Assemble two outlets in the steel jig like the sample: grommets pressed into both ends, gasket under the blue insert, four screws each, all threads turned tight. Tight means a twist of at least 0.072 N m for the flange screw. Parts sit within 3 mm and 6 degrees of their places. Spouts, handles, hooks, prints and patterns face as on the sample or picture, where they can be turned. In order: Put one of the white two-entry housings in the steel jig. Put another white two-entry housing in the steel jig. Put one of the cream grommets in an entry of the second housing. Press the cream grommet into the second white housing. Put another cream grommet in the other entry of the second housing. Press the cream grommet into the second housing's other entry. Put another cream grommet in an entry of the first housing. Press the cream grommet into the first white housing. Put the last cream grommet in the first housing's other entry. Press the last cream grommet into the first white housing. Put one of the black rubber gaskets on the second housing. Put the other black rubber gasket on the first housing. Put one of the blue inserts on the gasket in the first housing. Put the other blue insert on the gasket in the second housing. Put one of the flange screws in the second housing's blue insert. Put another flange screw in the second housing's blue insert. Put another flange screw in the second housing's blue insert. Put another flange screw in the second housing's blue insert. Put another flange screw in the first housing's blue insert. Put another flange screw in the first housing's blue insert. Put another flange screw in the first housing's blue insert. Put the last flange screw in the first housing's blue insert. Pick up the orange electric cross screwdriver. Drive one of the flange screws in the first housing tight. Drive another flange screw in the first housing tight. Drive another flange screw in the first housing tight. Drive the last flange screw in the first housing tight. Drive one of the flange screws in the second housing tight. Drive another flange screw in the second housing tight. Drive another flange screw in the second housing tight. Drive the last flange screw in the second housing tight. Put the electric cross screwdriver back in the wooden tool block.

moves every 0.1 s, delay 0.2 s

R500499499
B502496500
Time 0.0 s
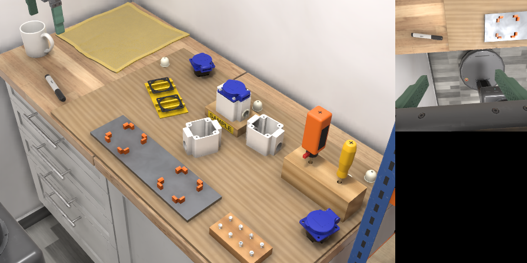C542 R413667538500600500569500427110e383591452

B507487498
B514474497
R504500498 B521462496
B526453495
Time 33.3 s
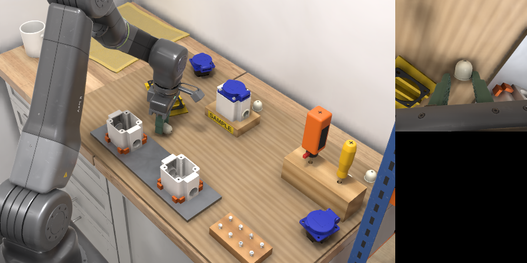C542 R480741526488599504469500405035e451611476

hold
R499500498
R500500497
hold
hold
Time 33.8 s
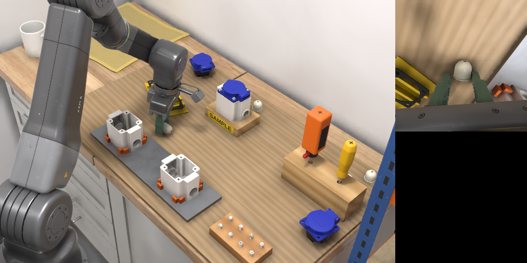C542 R480741526488599504470500405035e451611476

hold
R499488499
R499478499500501500508
R499475499500504500500
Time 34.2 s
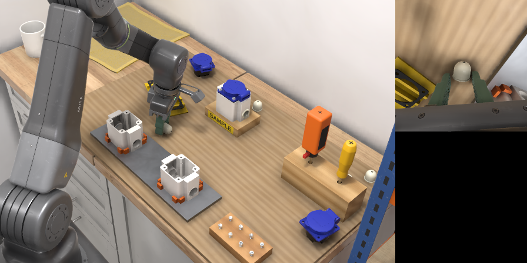C542 R480741526488599504470500405035e451611476

R500480499500508500500
R500486499500513500500
R500492499500516500500
R499501499500512500500
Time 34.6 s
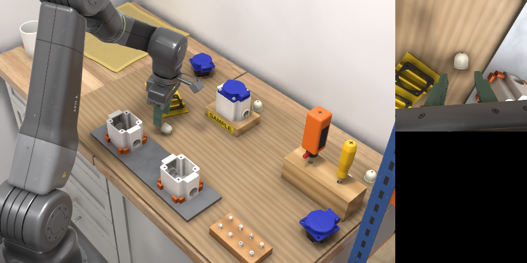C542 R480731526488599505462500408043e449607471

R499508499
hold
R500502499
hold
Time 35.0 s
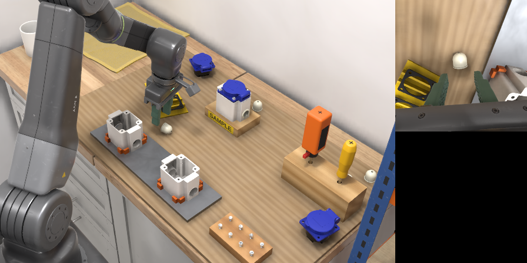C542 R480732526489599506449500414043e448607470

hold
hold
hold
R500499500
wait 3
R499506499
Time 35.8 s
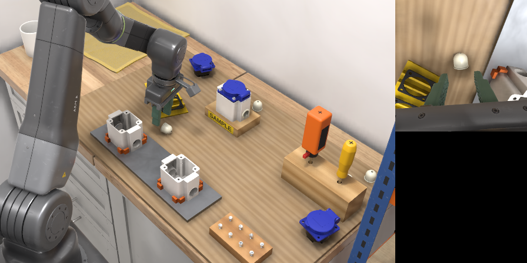C542 R480733526489599507450500414043e449607471

R499512499
R499514499
R500512498
R500511498
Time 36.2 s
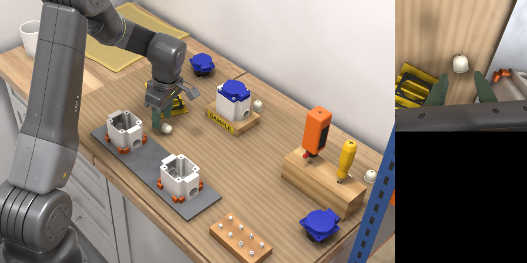C542 R480735526489599506449500414043e449608472

R500509499
hold
hold
R499499498500500500460
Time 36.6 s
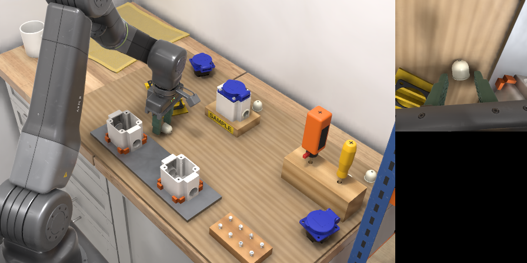C542 R480741526489599506450500414043e450611475

R500500498500500501460
R500499499500500500460
hold
R499499499500500500473
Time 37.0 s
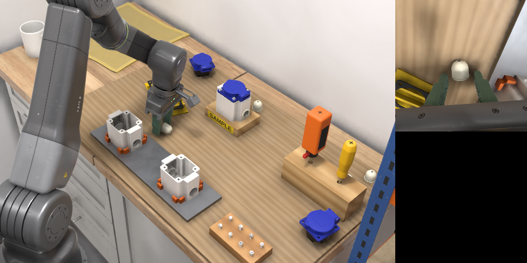C542 R480741526488599506450500414035e451611475

hold
hold
hold
hold
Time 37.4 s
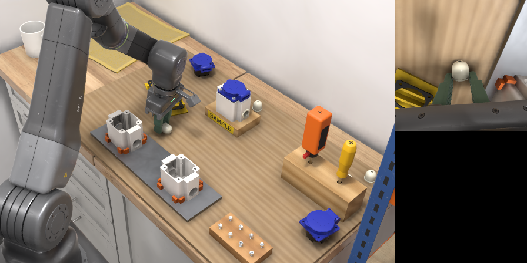C542 R480741526488599506450499414027e451611475

hold
R499488499
R495476499500501500500
R485465500499504499500
R474462501499506498500
R466462502498508497500
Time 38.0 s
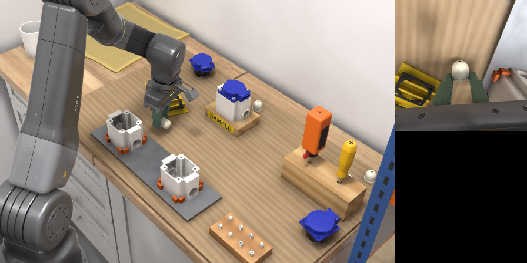C542 R478734526489599506448499414027e449608472

R462465502497509497500
R461467503497509497500
R460468503498509497500
R458475502498510497500
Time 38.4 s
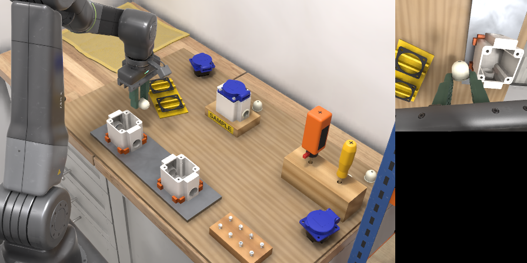C542 R464719528494600504438499421027e438601463

R457486502497510497500
R466511502498508498500
R479535501499505499500
R491549500
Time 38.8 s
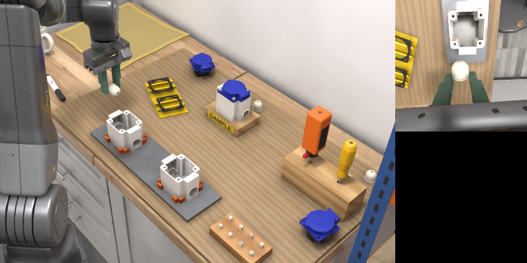C542 R446711529499600501428500431027e428597456

R497549499
R500540499
R500528499
R500515498
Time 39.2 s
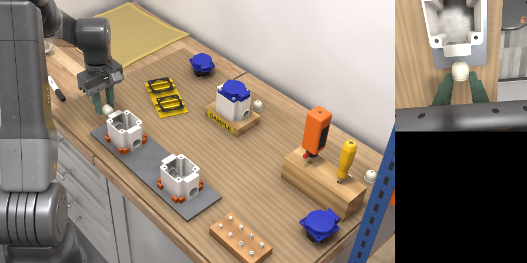C542 R442730529500600500426500433027e426602467

hold
hold
hold
R503500496
R506500493
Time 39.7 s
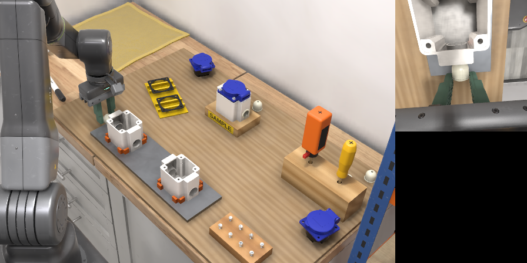C542 R442736529500600500426500433027e426606473

R507500492500499500500
R507500492
R506500492
R506500492
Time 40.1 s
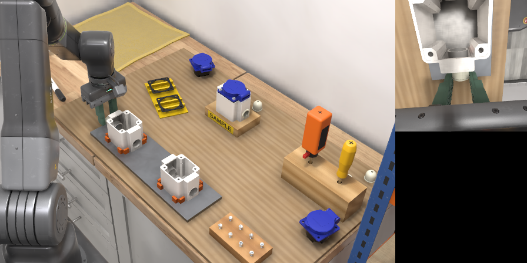C542 R444736527500600500426500432027e427605472

R506499493
R505499493
R503499495
hold
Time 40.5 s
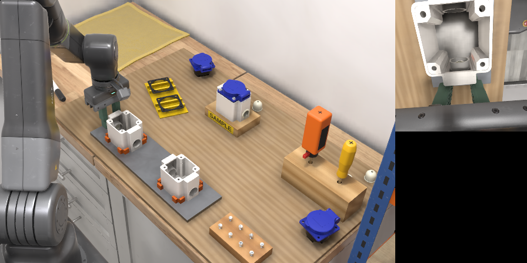C542 R447737525500600500427500432027e428605471

hold
hold
R500499499501500500510
hold
hold
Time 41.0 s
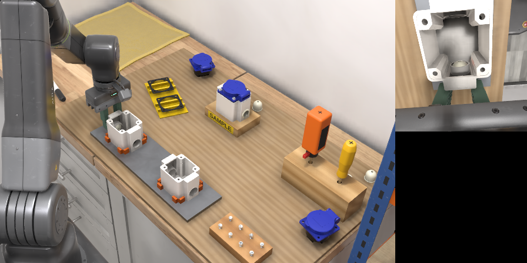C542 R447737524500600500427500432027e429604471

hold
hold
hold
R499501501
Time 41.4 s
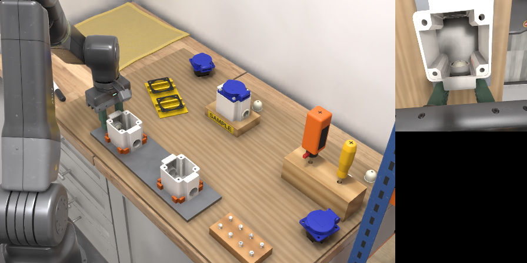C542 R447736524500600501427500432037e429604470

R496503504499501499500
R495503505498501499478
hold
hold
hold
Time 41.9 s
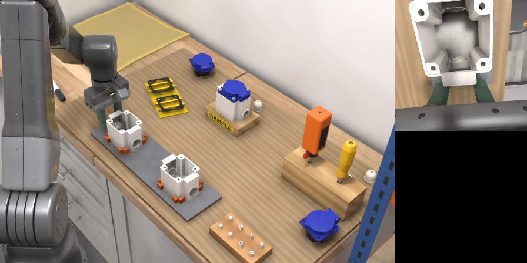C542 R446737525501600499426500433037e428605472

R500500499
hold
R501499498
R503499495
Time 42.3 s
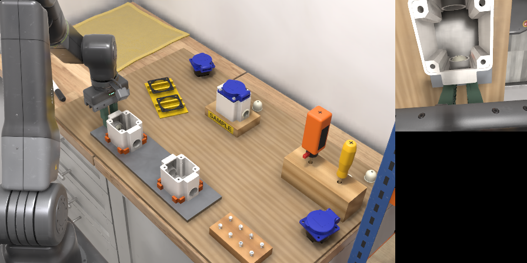C542 R446738525501600499426500433015e428606473

R505499493
R505499493
R505499494
R506500492
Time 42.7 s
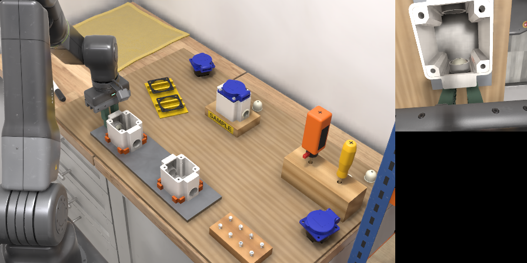C542 R447738524501600499426500433015e428605472

R506500492
R506500492
hold
hold
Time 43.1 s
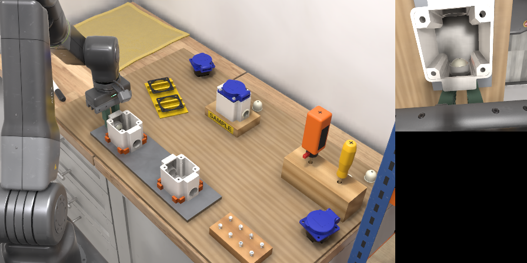C542 R447737524500600500426500433015e429605471

R501498497
R497496502
R495491504
R495485505
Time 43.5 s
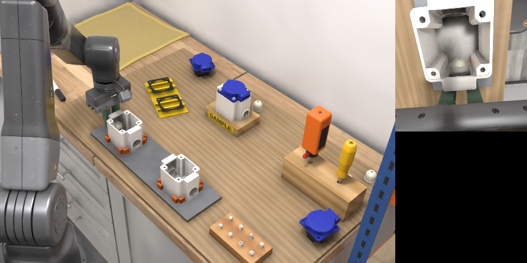C542 R447737524500600500426500433015e429604471

R497473503
R502463502500499500521
R514460502500494500500
R528464505500487499500
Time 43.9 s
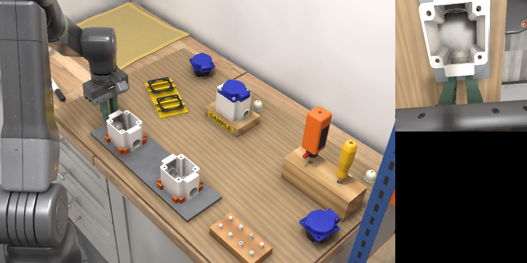C542 R446731526501600499426500433015e428603467

R541475509500480499500
R551485512500476498500
R556491512500474498500
R556491512500473498500
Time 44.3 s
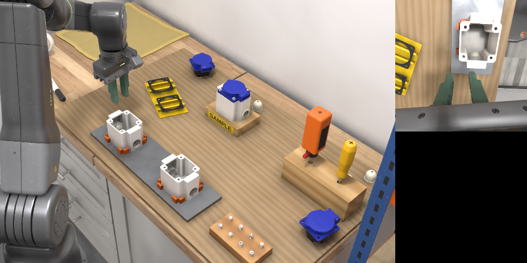C542 R456716528501600499439500421035e431599461

R555491512500473498500
R555491512500473498500
R555491512501473498500
R555491512501473498500
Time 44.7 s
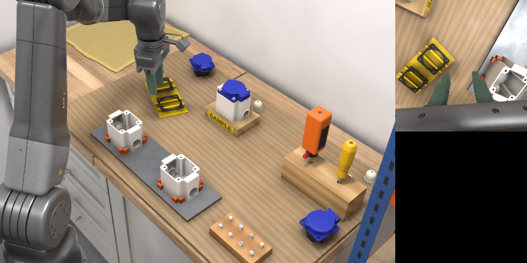C542 R480712534504600500474501404036e441603466

R555491511500473498500
R555491512500473498500
R555491512501473498500
R555491512501474498500
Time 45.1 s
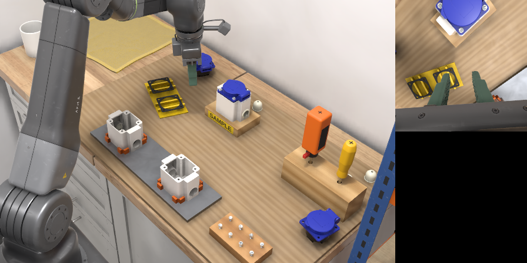C542 R504709539505600502513502401036e452608471

R555493512500474498500
R554498512500473497500
R550510511501475498500
R543524510501478498500
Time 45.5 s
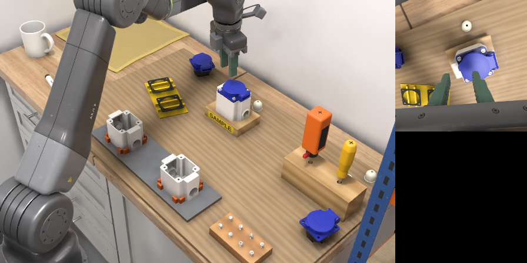C542 R528705545506600505550501413036e465617477

R529540506500485498500
R515548503500492499500
R505544501
R501533500
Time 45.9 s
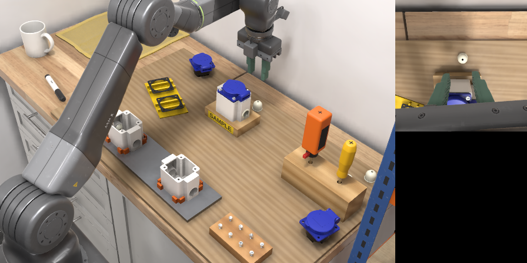C542 R546715549506600507574500433036e477631484

R499517499
hold
hold
R499499499
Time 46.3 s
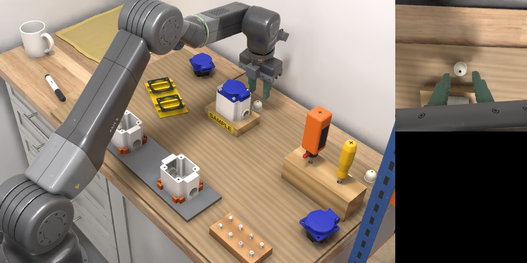C542 R547730550506600507576500435036e480637487

hold
R499505500
R500514501
R500521502
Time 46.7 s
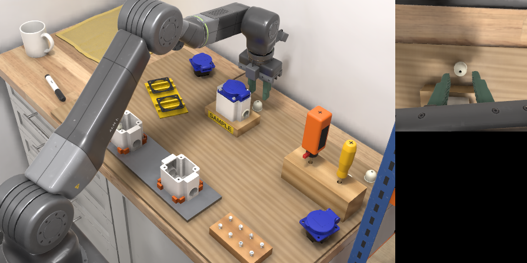C542 R547730550506600508576500435036e480637487

R500523501
R500517499
R500509498
hold
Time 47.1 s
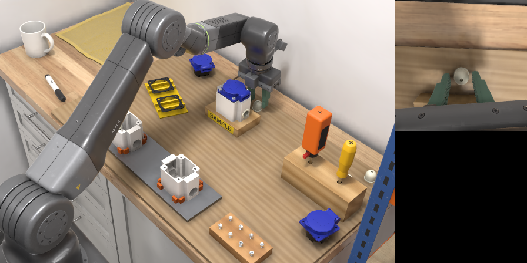C542 R547739551506600507576500435036e481641489

R499499499
R499499499500500499486
hold
hold
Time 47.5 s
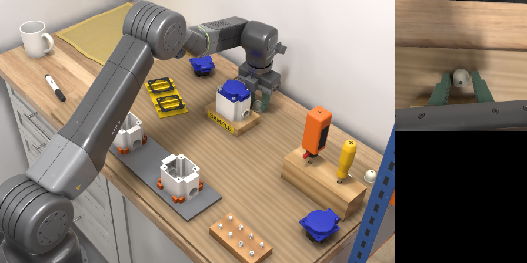C542 R548740551506600508576500435036e482642490

hold
hold
hold
R500486499
R500471499
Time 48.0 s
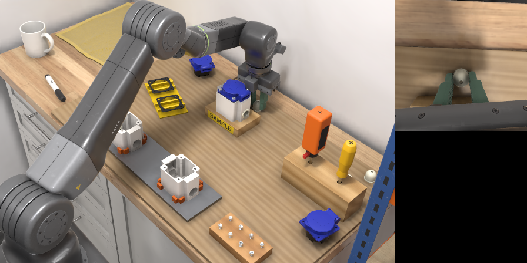C542 R547740551507599507576499435025e481642490

R499455499
R499447499
R498443499500499501500
R495445497498498501500
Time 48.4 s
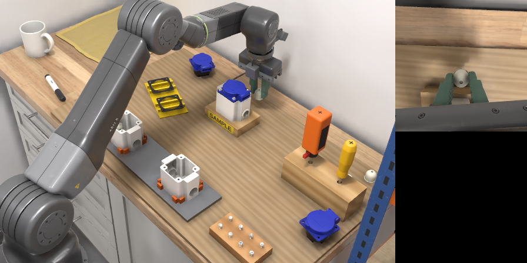C542 R547727551507599508576499435025e480637487

R484450492493494502500
R471459487488489503500
R458477482483485504500
R450496478479482505500
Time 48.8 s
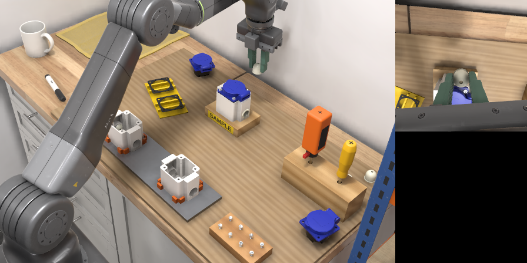C542 R543705549505600502580497440025e476630484

R447510476477481506500
R448515476476481506500
R449516476476481506500
R449516476477481506500
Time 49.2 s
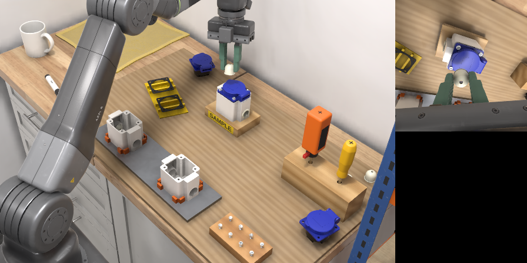C542 R525703541501597477592490461025e466626485

R449516476477481506500
R451517477478481506500
R455523480479483506500
R461530482482485505500
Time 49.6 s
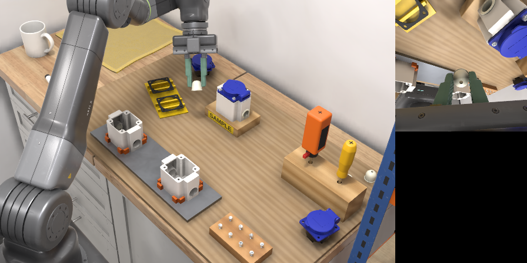C542 R501710530506582443599490496025e456626490

R470539486486488504500
R479544490490492502500
R488541494495496501500
R495531496498498501500
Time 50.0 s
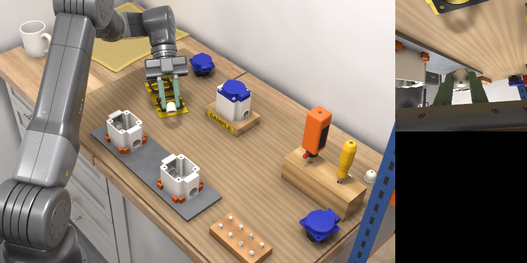C542 R486725524514566427598499518025e446631498

R499516497
R500505499
hold
R500499499
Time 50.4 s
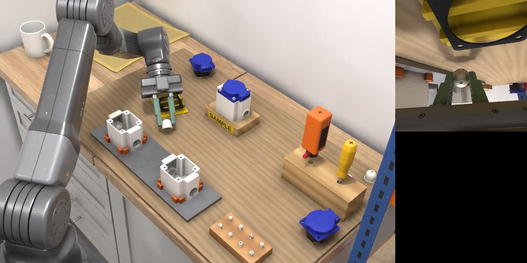C542 R484736523516564425598500521025e445639504

R500500498
R501503497
R501507497
R500508499
R499507502
